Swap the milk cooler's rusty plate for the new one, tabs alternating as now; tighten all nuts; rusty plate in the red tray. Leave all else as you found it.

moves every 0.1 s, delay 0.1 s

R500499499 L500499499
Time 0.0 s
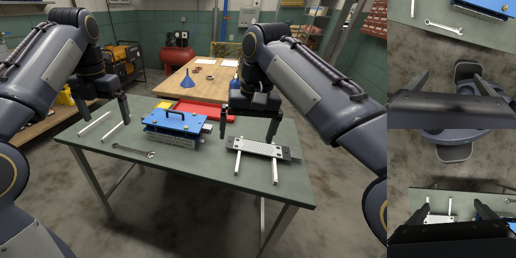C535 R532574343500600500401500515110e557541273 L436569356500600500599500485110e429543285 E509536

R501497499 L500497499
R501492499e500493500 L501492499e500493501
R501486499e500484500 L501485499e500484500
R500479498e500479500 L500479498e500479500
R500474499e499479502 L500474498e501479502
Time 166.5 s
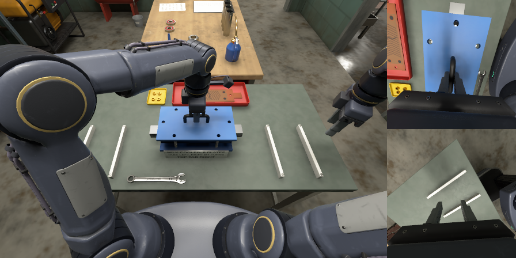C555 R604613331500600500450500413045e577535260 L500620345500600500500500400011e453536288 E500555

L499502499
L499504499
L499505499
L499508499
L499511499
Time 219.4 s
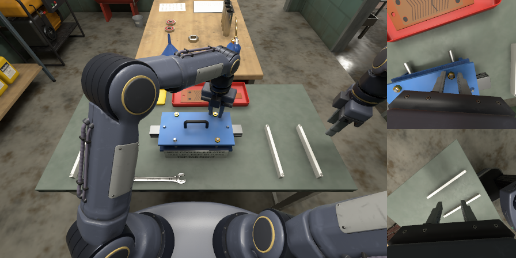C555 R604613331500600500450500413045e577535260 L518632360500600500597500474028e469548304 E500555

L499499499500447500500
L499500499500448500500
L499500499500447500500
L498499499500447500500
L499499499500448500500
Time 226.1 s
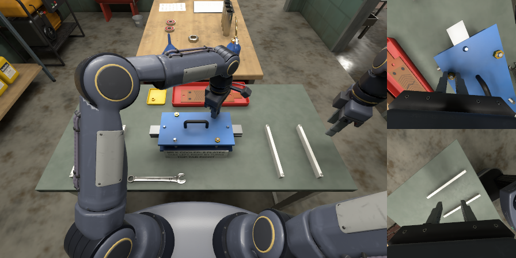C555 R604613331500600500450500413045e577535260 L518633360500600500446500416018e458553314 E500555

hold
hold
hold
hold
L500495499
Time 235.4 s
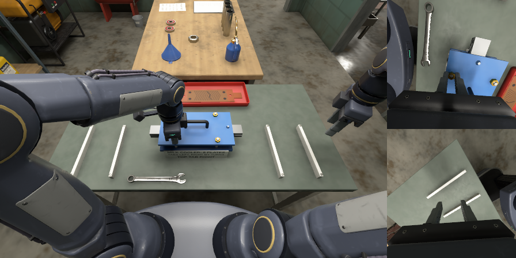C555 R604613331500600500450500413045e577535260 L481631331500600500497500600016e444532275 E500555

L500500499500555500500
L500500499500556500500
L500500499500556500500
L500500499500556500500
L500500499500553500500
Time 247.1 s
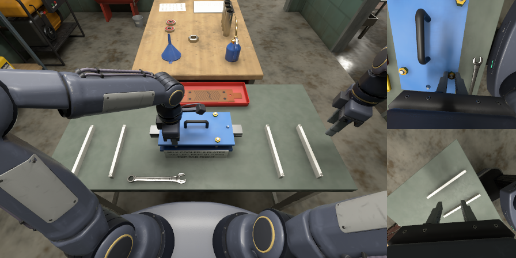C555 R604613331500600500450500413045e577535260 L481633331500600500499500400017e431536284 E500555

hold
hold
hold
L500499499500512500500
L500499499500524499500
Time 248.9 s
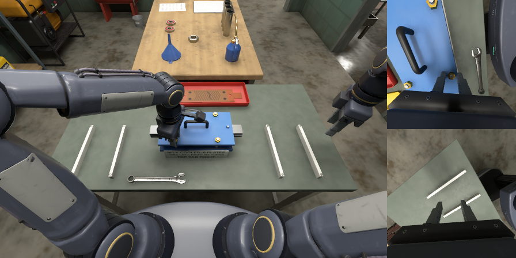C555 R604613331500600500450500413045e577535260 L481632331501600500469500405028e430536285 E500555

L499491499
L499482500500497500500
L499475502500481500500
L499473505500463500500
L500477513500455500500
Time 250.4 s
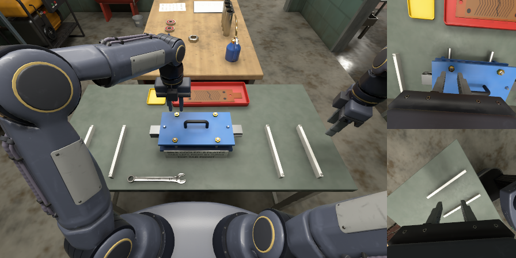C555 R604613331500600500450500413045e577535260 L481625359500600499600500507028e443539295 E500555

L499518500500491500500
L499511499
L499505499501500500472
L499502499
hold
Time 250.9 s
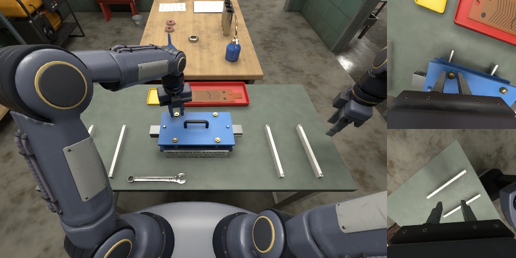C555 R604613331500600500450500413045e577535260 L481632360500600500597500523028e446541298 E500555

hold
hold
hold
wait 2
L500499499500523499500
L500499499500546499500
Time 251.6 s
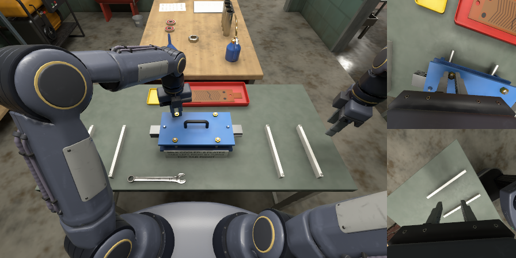C555 R604613331500600500450500413045e577535260 L481633360500600500598500519016e446541298 E500555

L500499499500555499500
L500499499500555499500
L500499499500554500500
L500499499500554500500
L500499499500555500500
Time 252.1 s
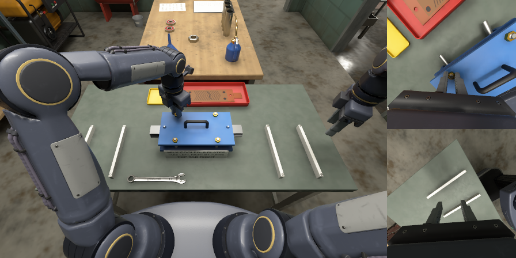C555 R604613331500600500450500413045e577535260 L481633360500600500567500426016e440543301 E500555

L500499499500555500500
L500499499500555500500
L500499499500555500500
L500499499500555500500
L500499499500554500500
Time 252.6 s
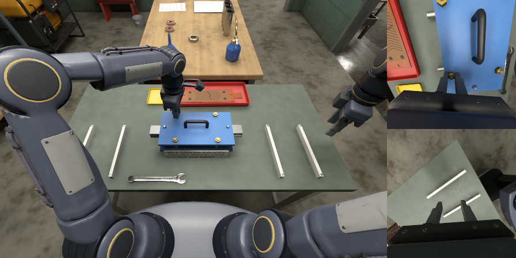C555 R604613331500600500450500413045e577535260 L481633360500600500470500405016e434546304 E500555

L500499499500555500500
L500499499500556500500
L500499499501556500500
L500499499500486500500
hold
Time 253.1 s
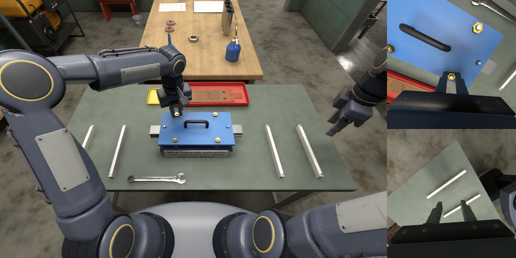C555 R604613331500600500450500413045e577535260 L481633360500600500407500464018e428549307 E500555

hold
hold
hold
L499500499500512500500
L499500499501524500500
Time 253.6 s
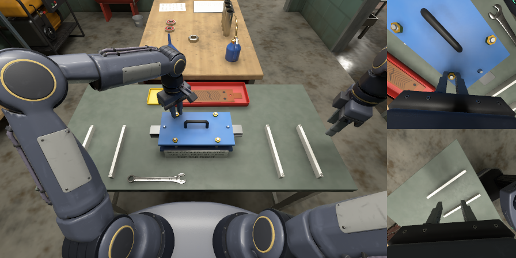C555 R604613331500600500450500413045e577535260 L481633360500600500421500438018e430548306 E500555

L499500499501528500500
L500499499500526500500
L500499499500516500500
hold
hold
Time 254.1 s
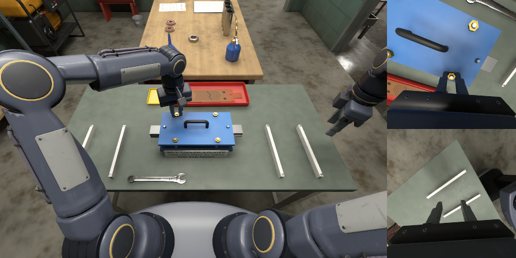C555 R604613331500600500450500413045e577535260 L481633360500600500404500472018e428550307 E500555

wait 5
L500499499500502499510
hold
hold
hold
hold
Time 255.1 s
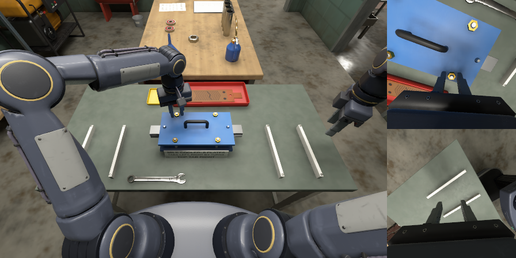C555 R604613331500600500450500413045e577535260 L481632360500600500404500474028e428550307 E500555

hold
L499495499
L499487499
L500479498500488500500
L502475497500468500500
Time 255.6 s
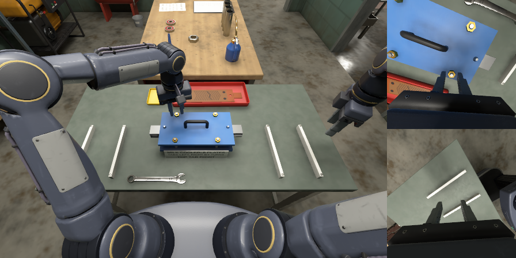C555 R604613331500600500450500413045e577535260 L481629360501600500404500472028e428549306 E500555

L505477495500454500500
L508481492500450500500
L513487489500450500500
L517493485500451500500
L521496482500449500500
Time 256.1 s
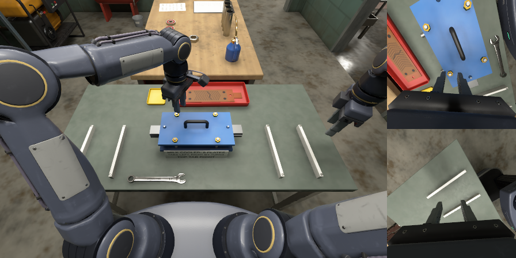C555 R604613331500600500450500413045e577535260 L486619356500600500459500409028e433543300 E500555

L522498481500449500500
L523499481499449500500
L523499481499449500500
L523500481500450500500
L523500480500449499500
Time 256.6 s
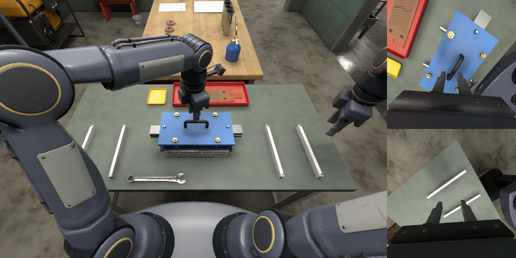C555 R604613331500600500450500413045e577535260 L499618346500600500552500414028e442539295 E500555

L523499480500449499500
L522499480500450500500
L522500481500450500500
L521501482500450499500
L520504483500448499500
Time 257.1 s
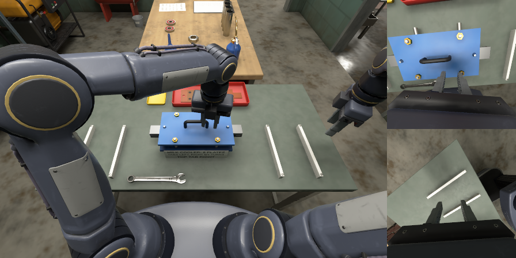C555 R604613331500600500450500413045e577535260 L512619336500600500600500493028e452537290 E500555

L515509487499450500500
L510515491500449500500
L506521494500449500500
L503523496500460499500
L500520498500481499500
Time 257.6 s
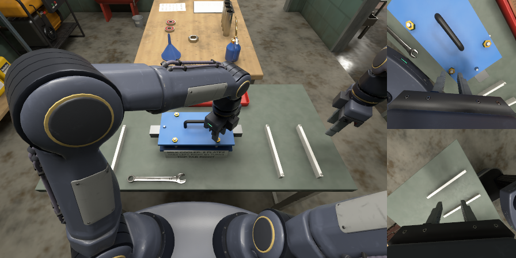C555 R604613331500600500450500413045e577535260 L518627331500600500565500576028e462536285 E500555

L498513499
L499507499
L499503499500500500472
hold
hold
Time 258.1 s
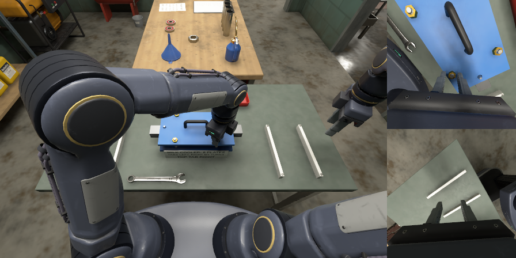C555 R604613331500600500450500413045e577535260 L518632331500600500557500582028e465537286 E500555

hold
hold
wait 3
L499500498500523500500
L499500498500546500500
L499500498500554500500
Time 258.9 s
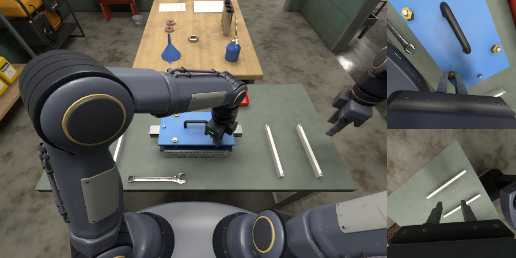C555 R604613331500600500450500413045e577535260 L518632331500600500568500573016e464537287 E500555

L499500498501556500500
L499500499501555500500
L499500499500555500500
L499500499500556500500
L500500499500556500500
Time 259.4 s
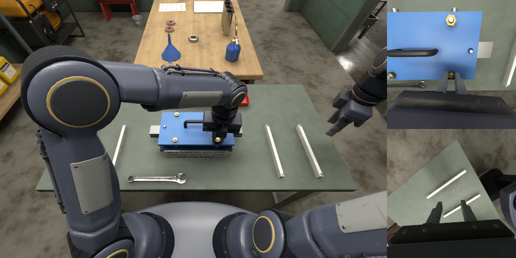C555 R604613331500600500450500413045e577535260 L518632331500600500598500480016e458539293 E500555

L500500498500555500500
L500500498500555500500
L500500498500556500500
L500499499500488500500
hold
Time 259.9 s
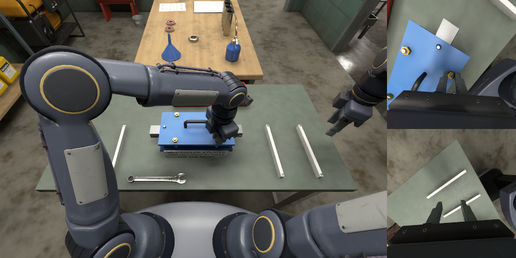C555 R604613331500600500450500413045e577535260 L518632331500600500534500406019e453542300 E500555

hold
hold
hold
L499499499500512499500
L500499499500524499500
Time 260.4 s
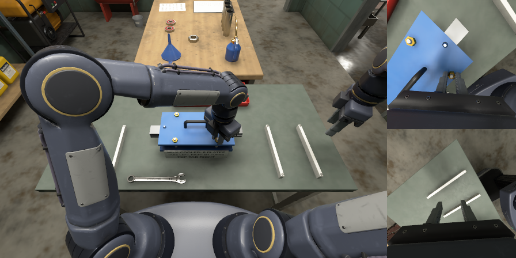C555 R604613331500600500450500413045e577535260 L518632331499600500561500421018e455541298 E500555

L500499499500528499500
L500499499500526499500
L500499499500517499500
hold
L499499498
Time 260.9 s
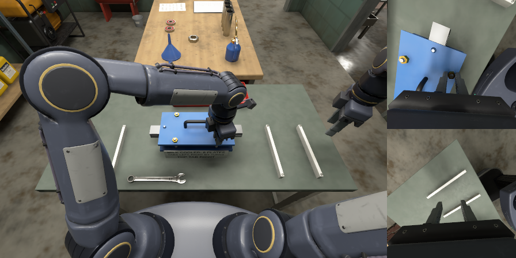C555 R604613331500600500450500413045e577535260 L518632331500600500525500403018e453542300 E500555

hold
L499499498500501500510
hold
hold
hold
hold
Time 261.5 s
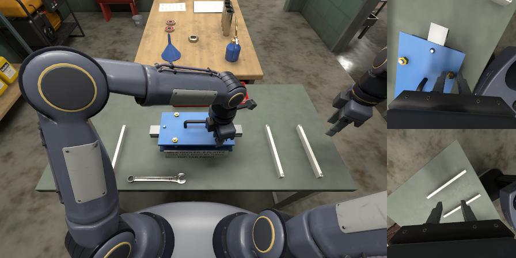C555 R604613331500600500450500413045e577535260 L518632331500600500523500403028e453542300 E500555

hold
R495500498 L499498500
R474502494500497500500 L499491499
R451504490500494500500 L495483499500500500517
R440505487500493500500 L475481499500498500500
R438506487500493500500 L453483500500496500500
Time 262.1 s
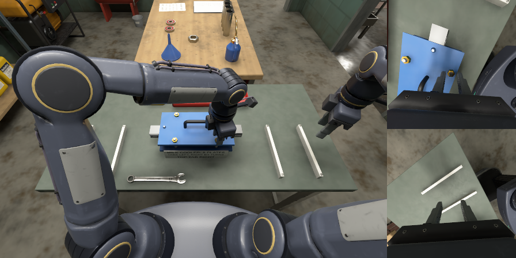C555 R594614329500600500454500411045e576534255 L517629331500600500523500403028e451541299 E500555

R438506487500493500500 L439487499500496500500
R440506488500493500500 L437492499500496500500
R439507488500493500500 L435493500500496500500
R440507488500493501500 L436493500500496500500
R441506487500493501500 L437494499500496501500
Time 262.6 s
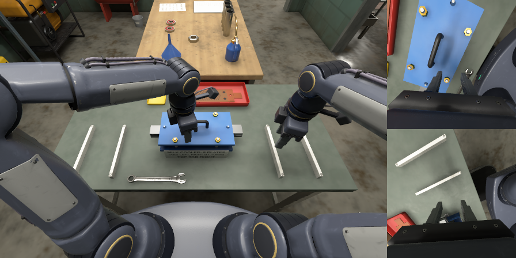C555 R561618322501600500466500406045e577535250 L487622331501600500530500405045e430536284 E500555

R439506487500493501500 L435494499500495501500
R440507488500493501500 L436493499500495501500
R440507488500493501500 L436493499500496501500
R440506488500494501500 L437494499500496500500
R440507487500493501500 L436494500500496500500
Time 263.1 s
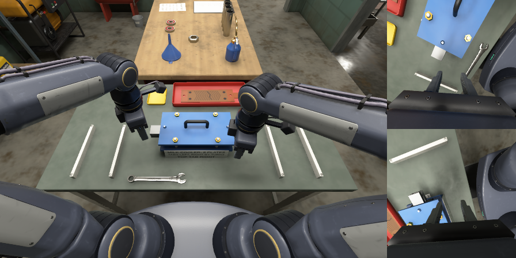C555 R529622316501600500479500402045e575534261 L453619331501600500538500407045e419534265 E500555

R440507488500493501500 L437493500500496501500
R439507488500493501500 L436493500500496501500
R441506488500493500500 L437493500500496501500
R440506488500493500500 L436493499500496501500
R441507488500493501500 L438493499500496501500
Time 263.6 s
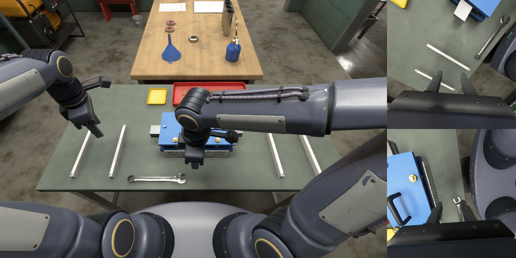C555 R496626309501600500492500400045e560534282 L418616331501600500545500411045e418534256 E500555

R445509489500494501500 L442494499500496501500
R465520493500496501500 L463496499
R490531497
R502537499 L502498500
R503537500
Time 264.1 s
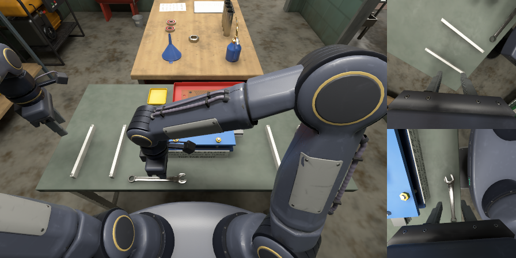C555 R474636305501600500501500400045e541539294 L395614331501600500549500413045e418535259 E500555

R501528500
R501519500
R502508499
R501502499
hold
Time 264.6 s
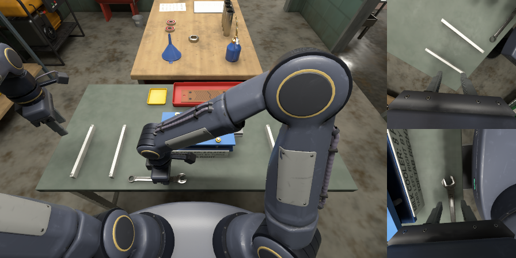C555 R474649305500600500501500400045e535542298 L395614331500600500549500413045e418535259 E500555

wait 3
R502499499
R503499499 L502499499
R503500499
hold
hold
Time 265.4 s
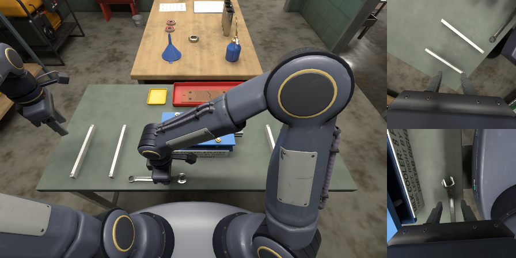C555 R475649305500600500501500400045e535542298 L395614331500600500549500413045e418535259 E500555

hold
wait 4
R501515499500499500489
R501528498
R500524498500499500500
R500512499
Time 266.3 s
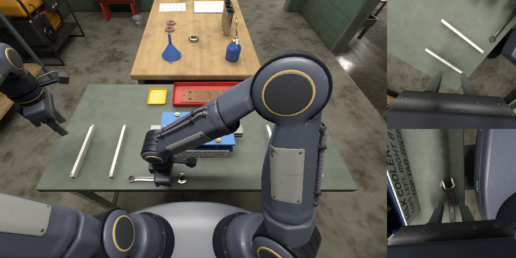C555 R475657305501600500502500400034e532544300 L395614331500600500549500413045e418535259 E500555

R501504499
R501501499500500501466
hold
hold
hold
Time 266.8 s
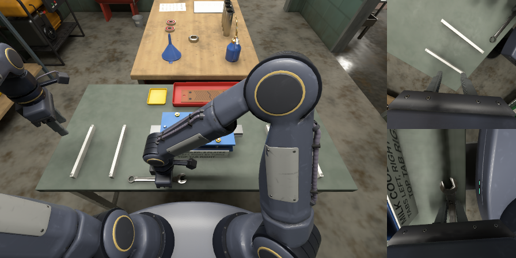C555 R475659305500600500502500400019e530545302 L395614331500600500549500413045e418535259 E500555

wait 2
R501490499
R501479499
R501469499
R500463499
R500461499
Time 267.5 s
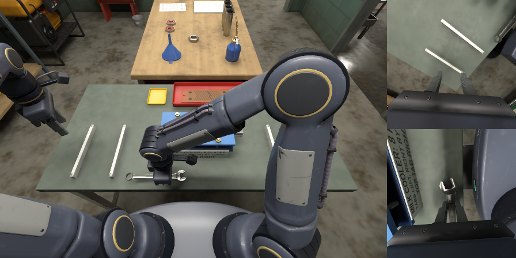C555 R475649305500600500502500400019e535542299 L395614331500600500549500413045e418535259 E500555

R501460499
R501461500
R501461502
R506458511500503500500
R512460522500506500500
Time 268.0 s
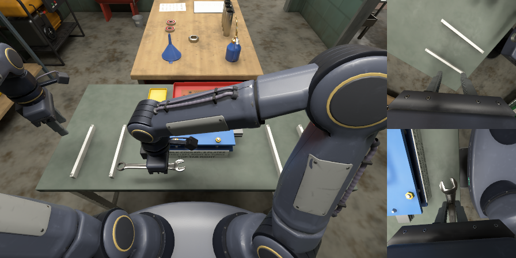C555 R475627306500600500502500400019e544537292 L395614331500600500549500413045e418535259 E500555

R519474537500508500500
R524490549500511500500
R526498554500513500500
R526500553501512500500
R526500553501512500500
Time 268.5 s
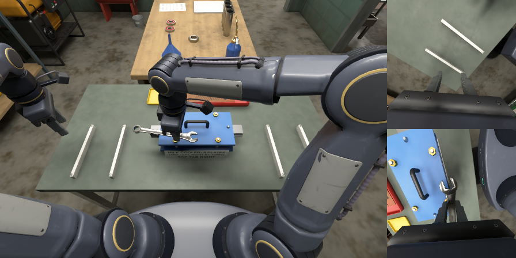C555 R486618330500600499482499402019e552538293 L395614331500600500549500413045e418535259 E500555

R526500553501512500500
R526499554501513500500
R525501552501512500500
R522512544500511500500
R518524535500510500500
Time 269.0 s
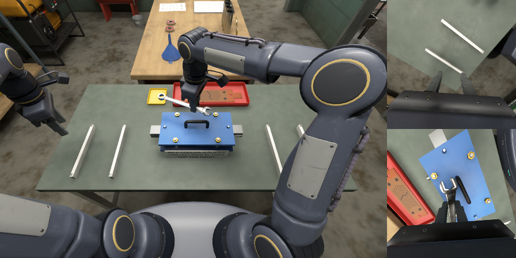C555 R500619359500600500460500408019e552543302 L395614331500600500549500413045e418535259 E500555

R510526520501506500500
R503520505
R501510499
R500503498
hold
